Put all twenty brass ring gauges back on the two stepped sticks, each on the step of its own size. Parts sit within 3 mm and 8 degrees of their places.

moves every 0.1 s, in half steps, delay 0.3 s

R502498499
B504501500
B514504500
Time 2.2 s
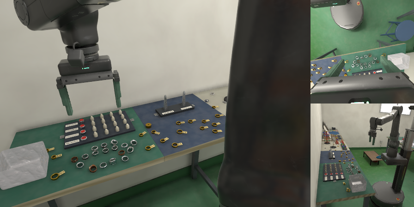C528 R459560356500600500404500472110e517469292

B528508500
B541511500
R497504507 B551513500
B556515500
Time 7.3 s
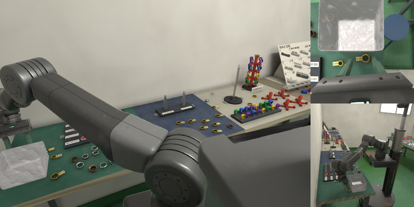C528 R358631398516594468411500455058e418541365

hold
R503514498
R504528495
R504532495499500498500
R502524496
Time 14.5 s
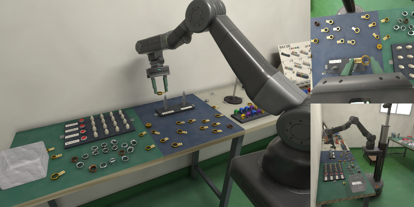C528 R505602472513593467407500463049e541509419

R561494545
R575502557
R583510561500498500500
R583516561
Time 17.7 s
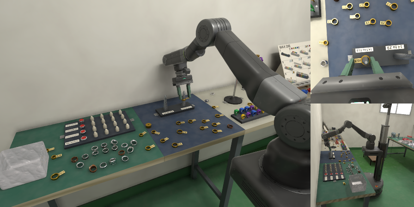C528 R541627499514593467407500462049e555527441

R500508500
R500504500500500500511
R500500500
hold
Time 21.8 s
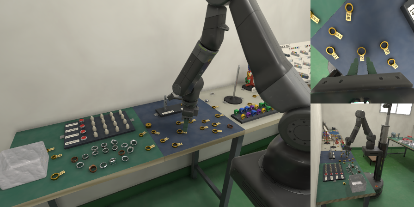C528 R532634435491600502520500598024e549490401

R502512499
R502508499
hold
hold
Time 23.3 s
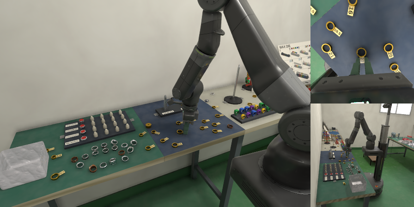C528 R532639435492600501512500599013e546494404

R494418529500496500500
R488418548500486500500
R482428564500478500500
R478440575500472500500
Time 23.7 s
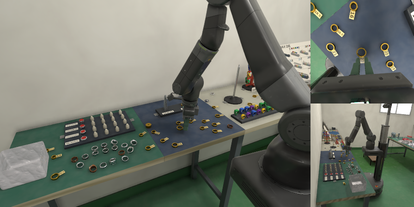C528 R531632436491600501512500599013e551489400

R477452581502470499500
R475464585502470499500
R474468587501470502500
R475474592501472502500
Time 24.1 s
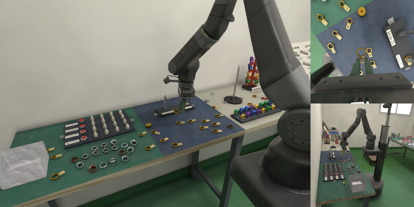C528 R528616450491600500497500600013e559484399

R473480593500474500500
R474488587500476500500
R477492578501482502500
R484498560501490502500
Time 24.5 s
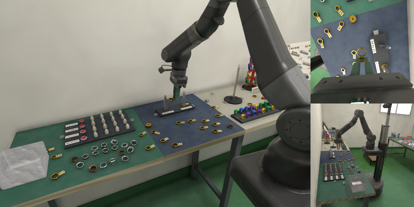C528 R523609466491600498477500597013e557489407

R491502539
R495504521
R499504508
hold
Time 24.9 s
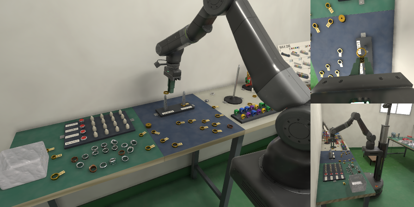C528 R517607486492600497462500593013e554498417

R502500499
hold
hold
R503514498
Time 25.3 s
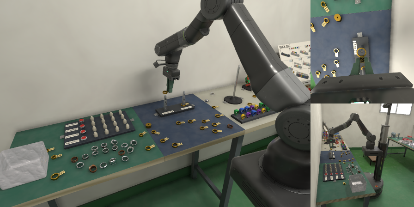C528 R516608489492600497462500593013e553500419

R504532499500498500500
R503552500
R503566500
R502574499
R502574499
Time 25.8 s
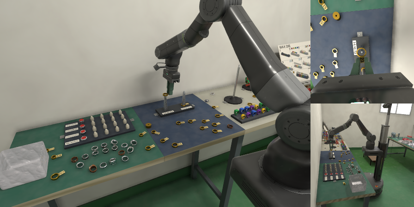C528 R517613489492600497461500592013e553502420

R502562499
R502546499
R502528499
R503516498
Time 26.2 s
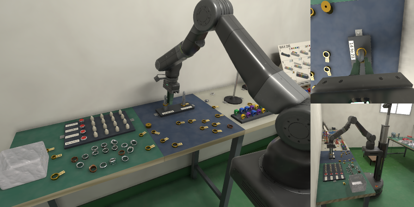C528 R517629489492600497461500592013e549510425

R502506499
R502502499500500500511
hold
hold
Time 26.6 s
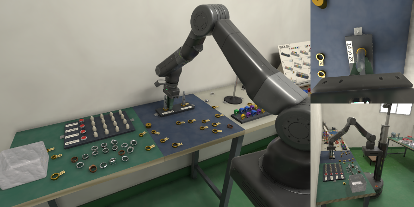C528 R517635489492600497461500592013e547514427

hold
hold
hold
hold
hold
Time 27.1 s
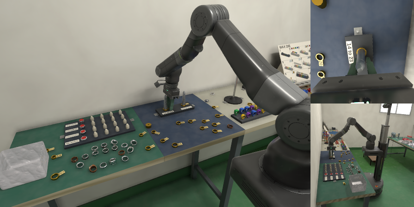C528 R517636489492600497461500592024e547514428

R502482499
R502460499
R502430499
R500410497
R499396496
R496392491
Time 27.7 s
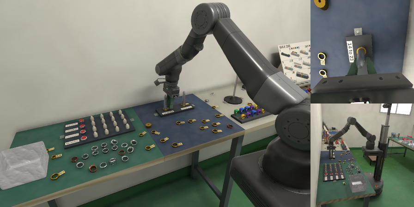C528 R517632489492600497461500592024e548512426

R484400482
R472414468500498500500
R454436449500492500500
R438456434500488500500
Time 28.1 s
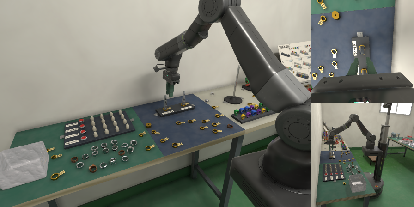C528 R516611488492600497461500592024e553501419

R429474425500486500500
R427486422500486500500
R427496419500486500500
R426502418500486500500
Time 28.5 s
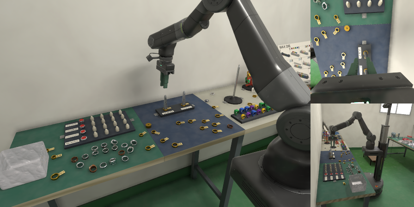C528 R508597481492600497458499591024e552494409

R425506419500488500500
R426508420500490500500
R426512420498490501500
R427512419498490501500
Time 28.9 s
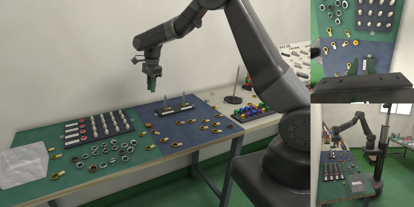C528 R490595462493600496448499585024e545493400

R428514421500492500500
R427516422500492500500
R426518420500492503500
R427520419500494503500
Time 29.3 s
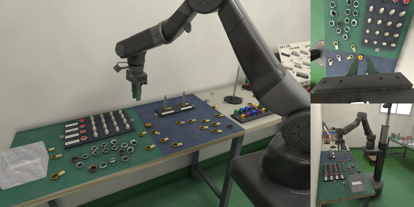C528 R475598447493600496442500581024e537495392

R427520422500494500500
R427524422500494500500
R427526422
R430526422498496501500
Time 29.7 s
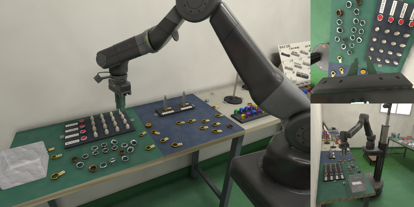C528 R456602428493600495437500578024e528499385

R430528422498494501500
R428530424
R428532424501498502500
R431536424501498502500
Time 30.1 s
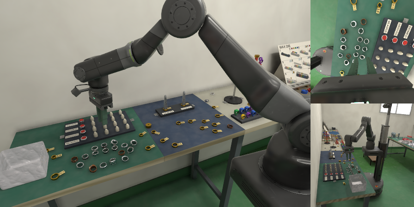C528 R440608412494600495434500575024e517507377

R432540426
R434546429498498501500
R438552434
R446556442
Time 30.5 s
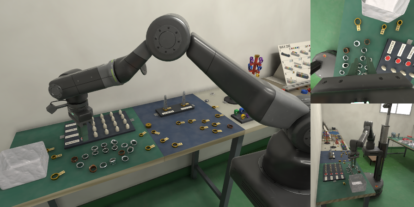C528 R424615395494600495432500574024e507520369

R462552458
R480544475
R492530489
R498518497
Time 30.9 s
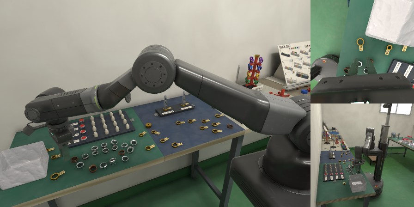C528 R411625383494600494432500573024e498537362

hold
hold
hold
hold
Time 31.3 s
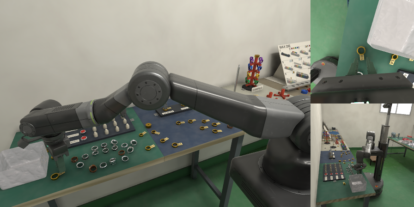C528 R407634378494600494432500573024e496545360

hold
R503498500
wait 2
R503508498
R505518497500498500500
R505520497
R503514498
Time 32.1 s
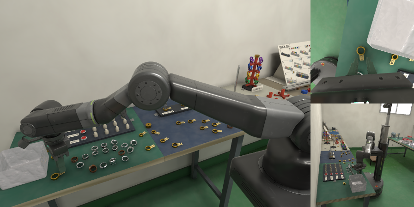C528 R406635378494600494432500573024e496545360

R502510499
hold
R503500500
R503498500500500500476
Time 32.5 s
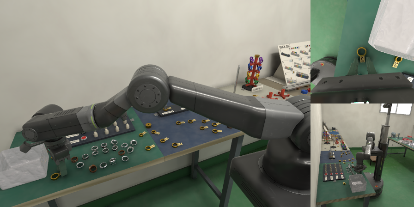C528 R407639378494600494431500572024e495547360

hold
hold
hold
R502498499
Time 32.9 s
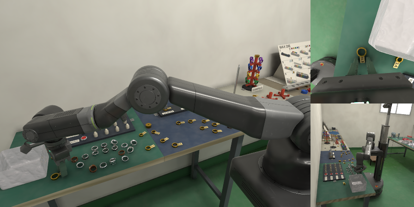C528 R407639378494600494431500572024e495548360

hold
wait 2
R503480500
R507458503
R514430510
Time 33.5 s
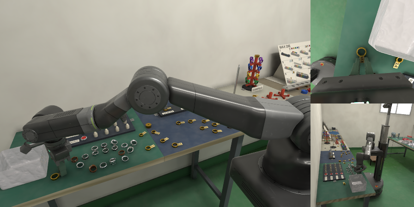C528 R407639378494600494431500572013e495548360

R527416520
R541410537
R557418548500502500500
R568430557500506500500
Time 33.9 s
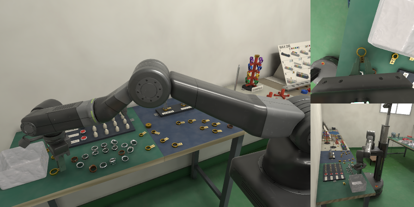C528 R408632378494600494431500572013e497542360

R574442565502506499500
R577452570502508499500
R580460571500508500500
R583466571499508498500
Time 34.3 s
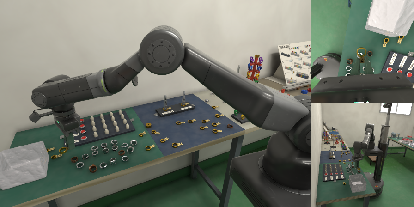C528 R417616386493600494432500573013e506522365

R582472574499508498500
R582476574502510499500
R585478574502510499500
R585482574500508500500
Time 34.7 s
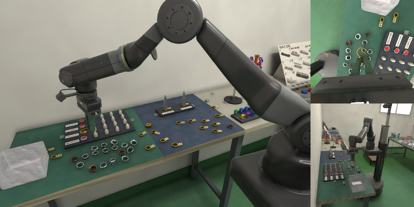C528 R436606403493600495437500577013e517507373

R584484575500508500500
R584486575500508500500
R585488574502508499500
R585492574502508499500
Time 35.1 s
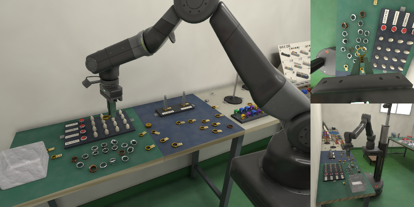C528 R452602417493600495442500581013e528497380

R585492574500508500500
R585494574500508500500
R585496574500508500500
R584496575500508500500
